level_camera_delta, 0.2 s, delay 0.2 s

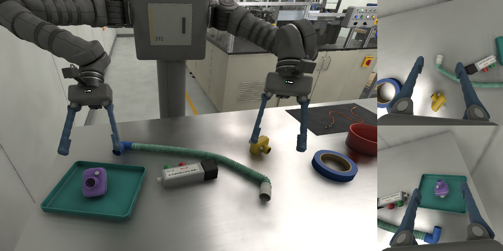R -234 331 405, 12 67 -73, -99 1 -15, 110. L 219 303 404, -16 82 -56, -96 1 29, 90. Camera 1306, 1 54 84, 100 -2 0

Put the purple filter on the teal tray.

R498480510500500500500 L500500500500500500500
